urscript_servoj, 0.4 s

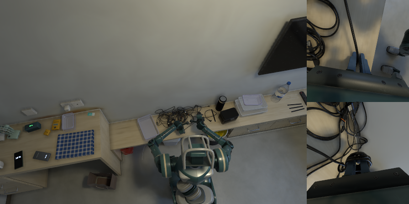R joints 33 29 -46 104 -4 -75 -44, 586 -189 101, 82 -16 -55, 57 14 81, 14. L joints 50 17 -66 87 61 -79 -28, 458 -17 15, 2 -34 -94, -100 -5 0, 11. Torso joints 81. Base. Camera -318 226 1998, 51 2 -86, -8 -99 -7
servoj([0.5775, 0.5114, -0.8078, 1.8215, -0.0753, -1.3145, -0.7639]) # right
rq_move(222) # right
servoj([0.8788, 0.3008, -1.1475, 1.5144, 1.0686, -1.3721, -0.4974]) # left
rq_move(230) # left
set_torso([0.081])
set_base([0.000, 0.000, 0.0000])

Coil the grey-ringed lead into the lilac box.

servoj([0.7425, 0.6521, -1.0244, 1.8605, 0.2304, -1.5445, -1.4325]) # right
rq_move(254) # right
servoj([0.8936, 0.2946, -1.1518, 1.4855, 1.1083, -1.3815, -0.6017]) # left
